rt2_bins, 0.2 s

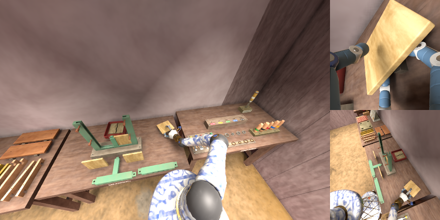R 682 -8 43, 87 32 -38, -35 -13 -93, 56, tips 0 -35 147, 31 19 147, -31 18 147. Base. Head -10 43. Camera 22 136 943, 72 -13 -68, -18 -98 0

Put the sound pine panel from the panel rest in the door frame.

0 129 126 132 130 122 128 196 128 135 128 123 125 128 133 125 128 128 128 128 128 128
